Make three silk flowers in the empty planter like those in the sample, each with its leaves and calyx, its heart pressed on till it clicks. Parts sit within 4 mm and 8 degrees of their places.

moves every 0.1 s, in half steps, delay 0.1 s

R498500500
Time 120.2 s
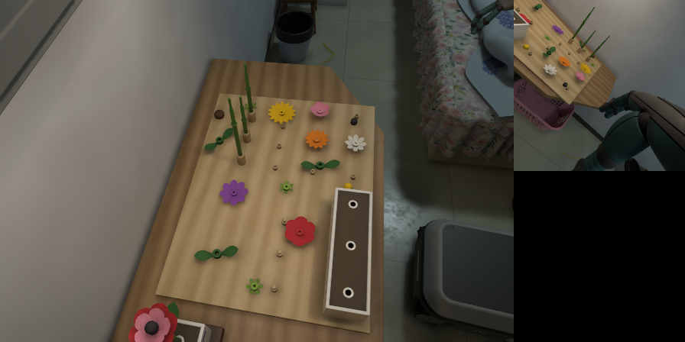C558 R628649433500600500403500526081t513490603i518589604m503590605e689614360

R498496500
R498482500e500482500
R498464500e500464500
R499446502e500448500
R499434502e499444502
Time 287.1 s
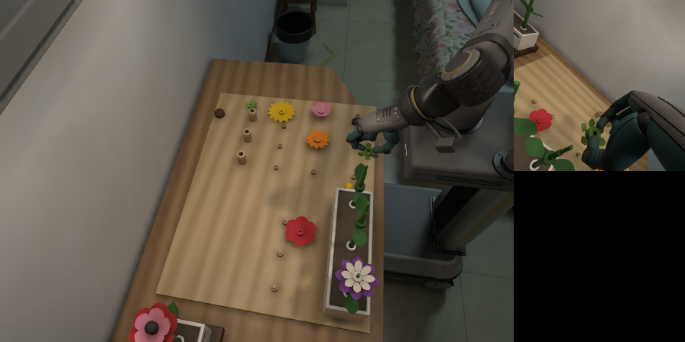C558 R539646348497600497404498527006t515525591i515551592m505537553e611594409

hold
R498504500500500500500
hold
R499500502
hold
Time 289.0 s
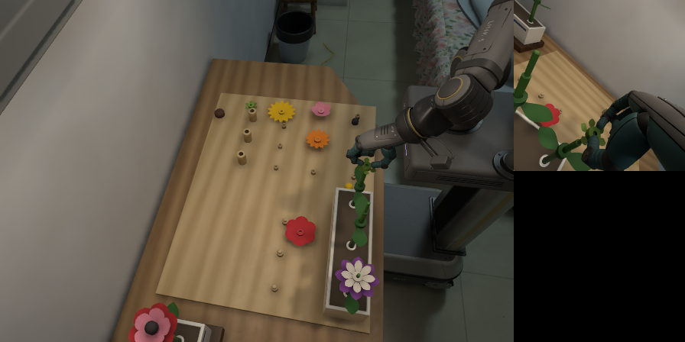C558 R539657347496600495403497526006t515525591i515551592m505537553e611594408

R499534502
R499532502
R499526502t500504498i500496498
Rt500501499i500499499
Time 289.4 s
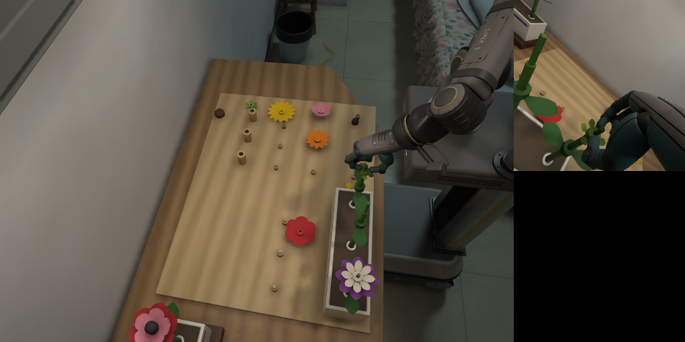C558 R539663347496600496403497526006t515525591i515551592m505537553e611594407

Rt500499500i500501500
Rt500498500i500502500
R500500502t500497500i500503500
Rt499495500i499506500m500499503
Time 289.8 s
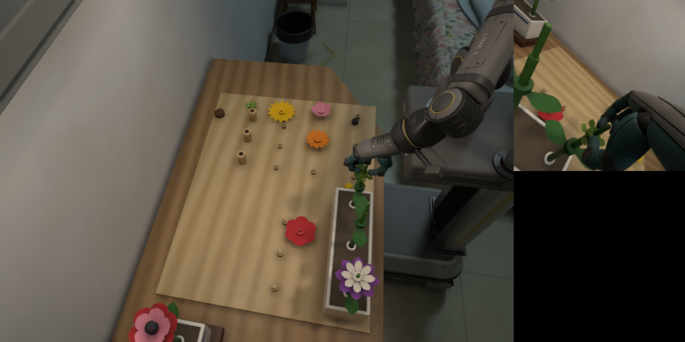C558 R539664347496600495403497525008t515524591i515552592m505537553e611594406

Rt499497500m500500505
Rm500500505
Rm500500505
Rm500500504
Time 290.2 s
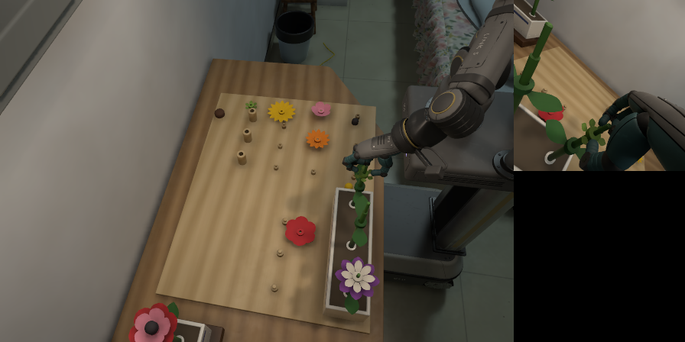C558 R539664347496600495403497526014t514521591i514557592m505537558e611594406

Rm500500503
Rm500500502
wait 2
R499484502
R499466502
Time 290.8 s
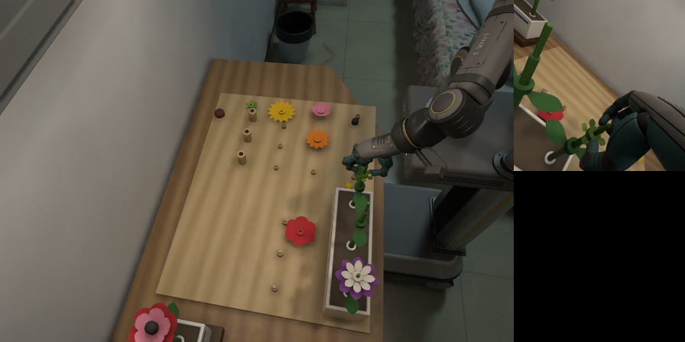C558 R539664347496600496403497526014t514521591i514558592m505537562e611594407

R497434503
R493410506
R473408515500498500500
R450424529
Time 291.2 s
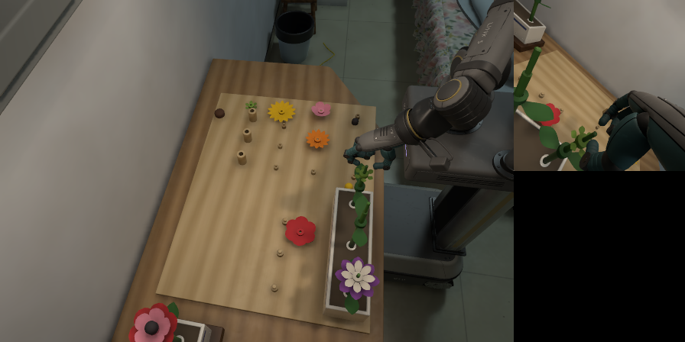C558 R538651348496600495403497525014t514521591i514558592m505537562e611594410

R418458551501496498500
R397488567501494498500
R388514581502492500500
R388530588500492500500
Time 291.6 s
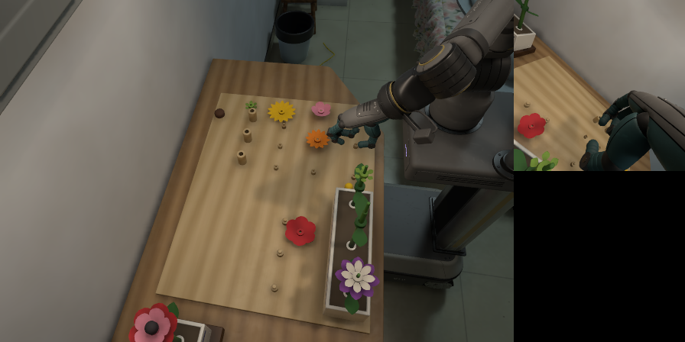C558 R524647357498600496403499522014t514521591i514558592m505537562e610594408

R393542593500492500500
R399550597500492500500e478508460
R405554600502490501500
R410556601502490501500
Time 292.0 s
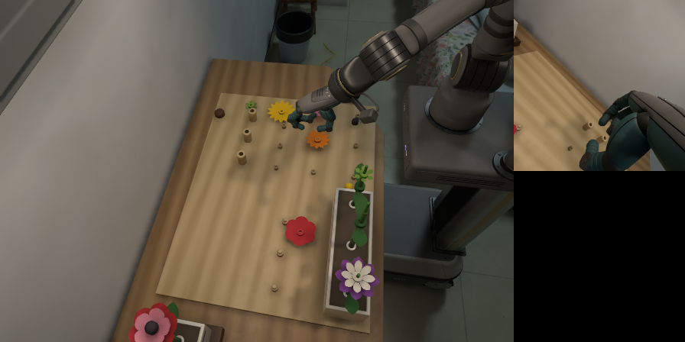C558 R507655373498600496402499517014t514521591i514558592m505537562e606595402

R415558604502490501500
R419562607502490500500
R424564610502490500500
R429566611502490500500
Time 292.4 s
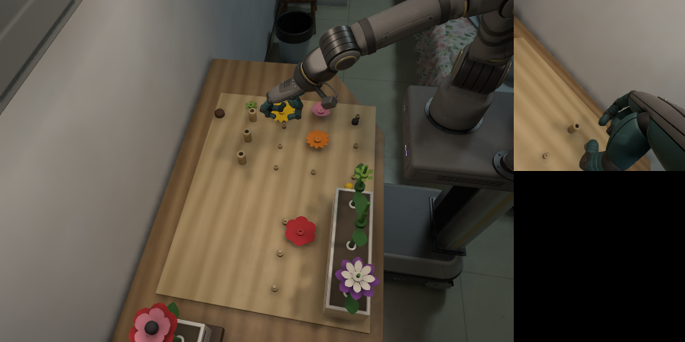C558 R495664388499600497401499512014t514521591i514558592m505537562e596599398

R435568613502490500500
R440568616502490500500
R445570619500490500500
R449570620500490500500
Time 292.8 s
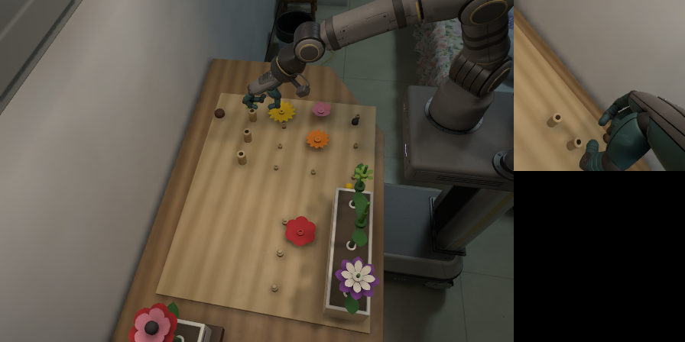C558 R484677409500600499400500506014t514521591i514558592m505537562e583603403

R454572621500490502500
R460574621502492501500
R466576622502492501500
R472576618502492500500
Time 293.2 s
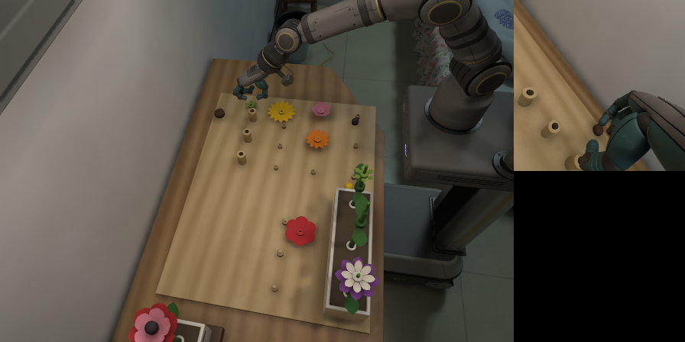C558 R477689429500600499400500501014t514521591i514558592m505537562e572610414

R479572604
R486568584500496500500
R494558551
R498546525
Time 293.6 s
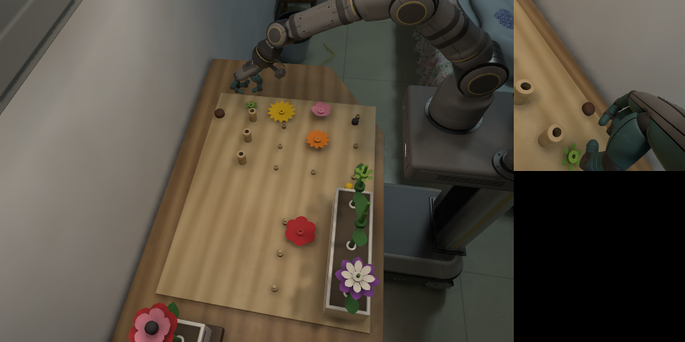C558 R474700443501600500400501498014t514521591i514558592m505537562e566618424

R500528508
hold
hold
hold
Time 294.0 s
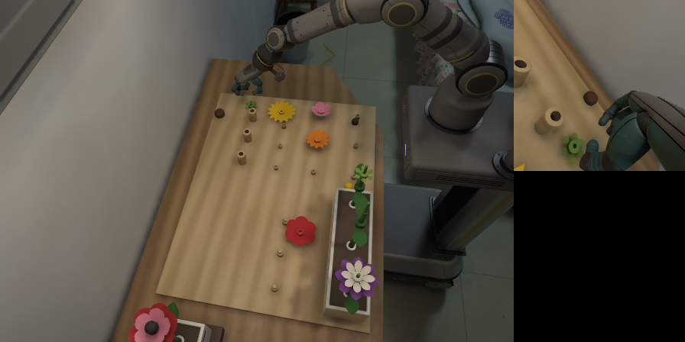C558 R474704445500600500400500498014t514521591i514558592m505537562e565620426

hold
R500514502
R503530503
R503550505
R503560505500498500500
